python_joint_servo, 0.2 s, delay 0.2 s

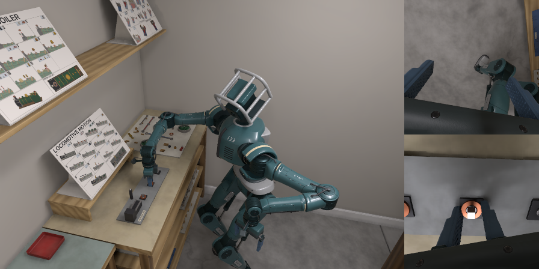R joints 85 26 -92 84 -94 86 -103, 510 -104 25, 0 0 -100, -33 -94 0, 28. L joints 90 122 -101 141 -98 83 -135, 189 420 33, 0 0 -100, 42 -91 0, 110. Torso joints 357. Base. Camera 695 1104 1107, -31 -78 -54, -93 36 2
right.servo_j([1.483, 0.457, -1.600, 1.468, -1.640, 1.497, -1.793])
right.gripper.move(0.028)
left.servo_j([1.573, 2.130, -1.758, 2.467, -1.716, 1.456, -2.361])
left.gripper.move(0.110)
torso.move(0.357)
base.move(0.000, 0.000, 0.000)

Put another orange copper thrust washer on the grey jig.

right.servo_j([1.484, 0.456, -1.600, 1.466, -1.639, 1.498, -1.792])
right.gripper.move(0.042)
